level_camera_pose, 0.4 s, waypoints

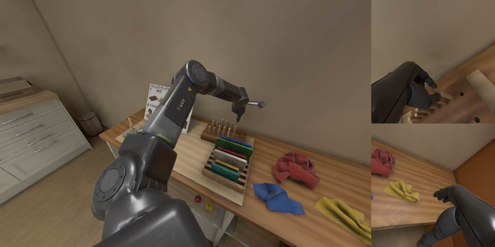R 528 300 1, 0 100 0, 86 0 51, 96, tips 15 -12 123, 21 106 124, 4 106 125, -13 107 122, -28 104 102. L 321 441 637, 3 100 4, -50 5 -87, 2, tips 15 -35 125, 16 -59 126, 6 -46 63, -10 -43 56, -22 -42 51. Base. Head 60 36. Camera 612, -1 59 80, 100 2 0
R632575250500600500586500551096t500500500i500500500m500500500r500500500l500500500 L580610409503600504450505413002t500500500i500500500m500500500r500500500l500500500 B500500500 E500500

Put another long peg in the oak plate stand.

L580610409503600504450505413012t500507500i499494500m500500503r500501501l500501502
